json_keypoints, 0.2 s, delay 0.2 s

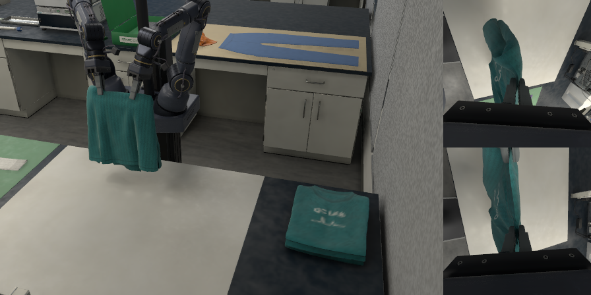R 453 27 403, 37 21 -91, 93 0 38, 7. L 454 162 403, 37 -22 -91, 93 0 38, 5. Base. Camera 1835 878 1128, -82 -22 -53, -26 96 0
{"right": {"points": [408.3, 2.3, 511.5, 440.6, 27.1, 397.9, 465.1, 27.0, 408.0]}, "left": {"points": [410.3, 187.7, 511.6, 465.7, 161.6, 407.6, 442.5, 161.8, 398.2]}, "base": [0.0, 0.0, 0.000]}

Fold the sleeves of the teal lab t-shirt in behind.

{"right": {"points": [396.8, 7.5, 511.6, 429.3, 32.3, 398.1, 453.0, 32.3, 407.7]}, "left": {"points": [399.3, 192.9, 512.3, 452.0, 167.2, 407.2, 433.4, 167.3, 399.7]}, "base": [10.3, -5.8, -0.001]}
